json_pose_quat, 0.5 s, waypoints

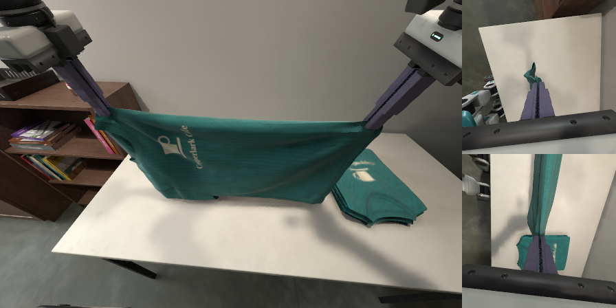R 459 -279 392, 18 -1 -98, 98 -2 18, 4. L 469 336 390, 17 0 -99, 98 -2 17, 3. Base. Camera 152 6 573, 71 5 -70, 7 -100 0
{"right": {"position": [0.459, -0.279, 0.392], "rotation": [0.066, 0.711, 0.698, 0.061], "gripper": 0.004}, "left": {"position": [0.469, 0.336, 0.390], "rotation": [0.061, 0.713, 0.696, 0.061], "gripper": 0.003}, "base": [0.000, 0.000, 0.000]}

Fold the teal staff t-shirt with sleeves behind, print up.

{"right": {"position": [0.410, -0.278, 0.344], "rotation": [0.022, 0.713, 0.700, 0.022], "gripper": 0.001}, "left": {"position": [0.420, 0.337, 0.343], "rotation": [0.022, 0.715, 0.699, 0.020], "gripper": 0.001}}
